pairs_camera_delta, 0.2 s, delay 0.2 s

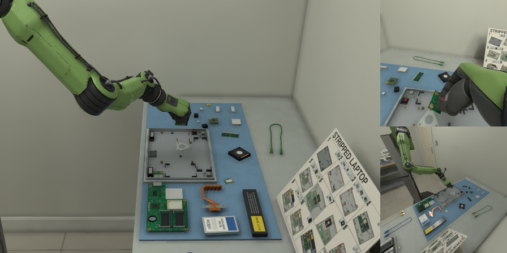R -31 -25 1731, 11 58 81, 98 7 -18, 4, tips 15 33 124, 16 59 125, 7 45 65, -10 42 57. Base. Camera 978, 4 -87 -49

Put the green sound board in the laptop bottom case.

position x=-22 y=+28 z=+8 rotation rx=-1.5 ry=+14.7 rz=+17.8 grip=-4 thumb thumb_x=+1 thumb_y=+6 thumb_z=-2 index index_x=+0 index_y=-5 index_z=-2 middle middle_x=+0 middle_y=+0 middle_z=+0 ring ring_x=+0 ring_y=+0 ring_z=+0 | base forward=+0 left=+0 turn_left=+0.0
